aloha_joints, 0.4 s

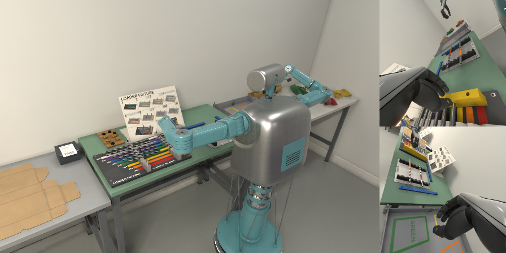R joints 108 95 -77 109 114 -78 -29, 399 -419 227, 0 0 -100, 71 71 0, 19, tips 15 30 125, 24 63 125, 7 64 126. L joints 76 95 -79 115 126 -46 -58, 403 349 88, 9 -15 -98, -51 84 -17, 14, tips 15 -32 125, 23 -61 126, 7 -61 126. Torso joints 272. Base. Camera -728 1110 970, 69 -52 -50, -57 -82 5
[1.333, 1.657, -1.378, 2.009, 2.197, -0.799, -1.006, 0.15, 0.015, -0.032, 0.125, 0.023, -0.061, 0.126, 0.007, -0.061, 0.126, 1.886, 1.656, -1.352, 1.898, 1.998, -1.359, -0.501, 0.19, 0.015, 0.030, 0.125, 0.024, 0.063, 0.125, 0.007, 0.064, 0.126, 0.272, 0.000, 0.000, 0.000]

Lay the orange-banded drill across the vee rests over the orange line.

[1.346, 1.478, -1.336, 1.962, 2.206, -0.991, -1.124, 0.15, 0.015, -0.033, 0.125, 0.023, -0.061, 0.126, 0.007, -0.061, 0.126, 1.886, 1.656, -1.352, 1.897, 1.998, -1.358, -0.501, 0.19, 0.015, 0.029, 0.125, 0.024, 0.063, 0.125, 0.007, 0.064, 0.126, 0.272, 0.000, 0.000, 0.000]
